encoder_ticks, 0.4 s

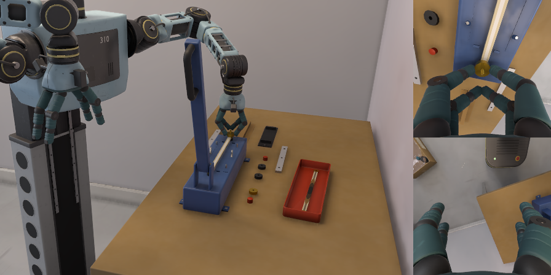R joints -3 119 24 132 -55 84 137, 329 -261 305, 0 0 -100, 0 100 0, 112, tips 19 -66 131, 19 66 131, -19 66 131, -19 -66 131. L joints 27 95 -45 127 -99 78 -110, 330 383 99, -5 8 -100, -83 -56 0, 18, tips 19 17 130, 19 -17 131, -19 -6 127, -19 5 126. Torso joints 709. Base. Camera 1034 -813 640, -51 77 -38, 82 57 3
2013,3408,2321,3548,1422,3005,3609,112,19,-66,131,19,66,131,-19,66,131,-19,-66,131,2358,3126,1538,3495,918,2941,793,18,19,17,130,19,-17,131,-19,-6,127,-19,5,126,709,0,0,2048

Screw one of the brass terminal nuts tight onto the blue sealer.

2015,3407,2321,3548,1423,3007,3608,112,19,-66,131,19,66,131,-19,66,131,-19,-66,131,2357,3134,1541,3502,884,2896,158,3,19,4,125,19,5,121,-19,2,123,-19,-3,122,707,0,0,2048
